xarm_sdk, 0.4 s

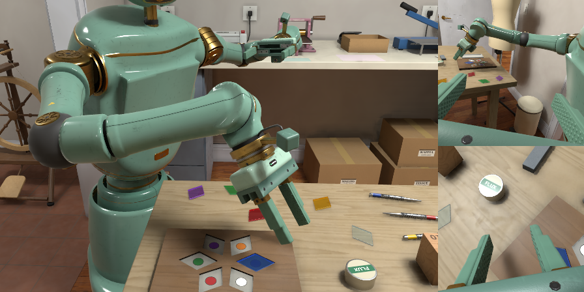R 740 -244 64, 59 1 -81, 1 -100 0, 49. L 372 245 216, 16 -98 -7, -98 -15 -11, 110. Camera 944 -684 425, -57 71 -42, 78 62 -1
right.set_servo_cartesian([740.5, -243.8, 64.1, 179.8, -36.1, 0.8])
right.set_gripper_position(380)
left.set_servo_cartesian([372.3, 244.9, 216.0, -122.4, -82.5, -138.6])
left.set_gripper_position(850)

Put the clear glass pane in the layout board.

right.set_servo_cartesian([787.2, -159.7, 63.5, 179.8, -37.9, -0.1])
right.set_gripper_position(438)
left.set_servo_cartesian([372.2, 245.0, 216.1, -122.1, -82.4, -139.0])
